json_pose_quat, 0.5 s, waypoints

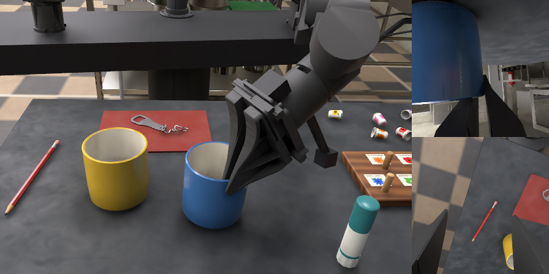R 306 -328 244, -1 -1 -100, -8 100 -1, 75. L 618 -33 76, 26 -80 -55, 95 32 -2, 8. Camera 956 -154 374, -81 20 -54, 21 98 5
{"right": {"position": [0.306, -0.328, 0.244], "rotation": [0.008, 0.040, -0.999, 0.005], "gripper": 0.075}, "left": {"position": [0.618, -0.033, 0.076], "rotation": [0.380, 0.509, 0.718, -0.285], "gripper": 0.008}}

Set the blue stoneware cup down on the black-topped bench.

{"left": {"position": [0.609, -0.032, 0.069], "rotation": [0.362, 0.507, 0.725, -0.295], "gripper": 0.041}}
